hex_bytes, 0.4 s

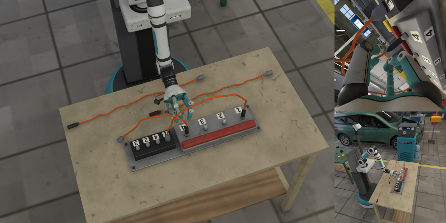R -8 1702 1064, 30 31 -90, 95 0 32, 49, tips 0 -29 147, -11 3 118, 21 28 147, -20 28 147, -37 -12 146. Base. Camera 2618, -4 84 54, 100 4 0

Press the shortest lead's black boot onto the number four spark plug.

7B2805996800800800B078008008007B3813745800800800800800800800800800800800800
